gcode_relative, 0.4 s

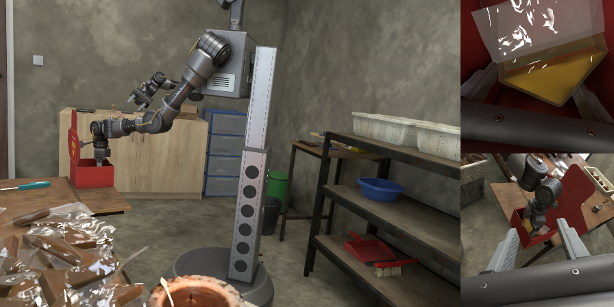R 556 -57 355, -2 90 -43, 77 29 57, 54. L 583 184 52, 0 -1 -100, 49 -87 0, 99. Base. Camera -340 1632 522, 21 -96 -19, -97 -23 10

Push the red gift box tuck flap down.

T2 G91 G1 X0.5 Y0.0 Z16.2
